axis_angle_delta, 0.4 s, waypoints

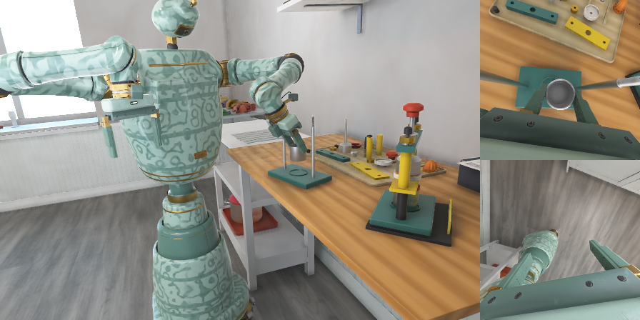R 326 -335 1080, 1 0 -100, 0 -100 0, 110. L 498 114 994, 20 47 -86, 92 -38 1, 50. Base. Camera 1019 -691 1241, -67 69 -28, 73 68 -7

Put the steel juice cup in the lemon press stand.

right position: 0.0 0.0 0.0
left position: -0.8 1.7 -3.7; rotation: -0.06 -0.02 1.00 8.2; gripper: 4.4
base: 0.0 0.0 0.0
